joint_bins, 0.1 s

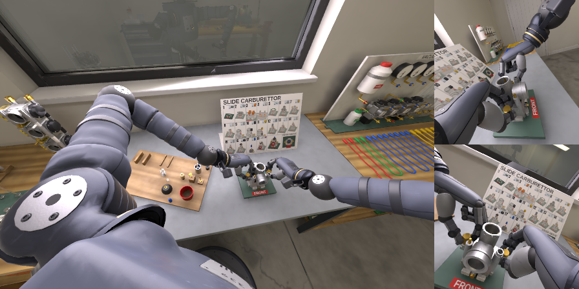R joints 98 21 -136 103 -13 -21 137, 516 27 84, 1 36 -93, 77 59 24, 10, tips 15 36 123, 24 61 126, 6 60 124, -10 40 59, -21 39 54. L joints 88 54 -128 122 -9 -24 114, 453 104 82, 5 -41 -91, -87 43 -24, 7, tips 22 -37 123, 24 -58 124, 5 -58 123, -10 -40 60, -21 -39 54. Torso joints 723. Base. Head 32 48. Camera 117 45 632, 56 36 -74, 54 -84 0

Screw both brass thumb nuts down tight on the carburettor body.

128 127 128 128 129 128 128 0 128 125 129 128 129 128 128 129 128 128 128 128 128 128 128 128 129 128 128 127 129 128 0 127 134 131 129 125 129 128 125 129 128 128 127 128 127 127 128 128 128 128 128 128
